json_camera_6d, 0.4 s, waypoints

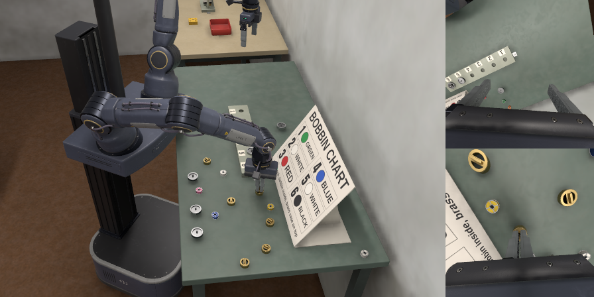R 134 142 1561, 0 75 66, -98 -13 15, 3. L 109 -462 1801, -1 76 65, 41 -59 70, 110. Base. Camera 1155, 0 -76 -65
{"right": {"position": [0.134, 0.142, 1.561], "rotation": [-0.197, 0.646, -0.738, -0.980, -0.127, 0.151], "gripper": 0.003}, "left": {"position": [0.109, -0.462, 1.801], "rotation": [-0.913, -0.267, 0.308, 0.407, -0.589, 0.698], "gripper": 0.110}, "base": [0.000, 0.000, 0.000]}

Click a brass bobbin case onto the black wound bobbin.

{"right": {"position": [0.128, 0.080, 1.560], "rotation": [-0.410, 0.700, -0.585, -0.910, -0.268, 0.317], "gripper": 0.000}, "left": {"position": [0.109, -0.462, 1.801], "rotation": [-0.913, -0.266, 0.308, 0.407, -0.590, 0.698], "gripper": 0.110}, "base": [0.000, 0.000, 0.000]}
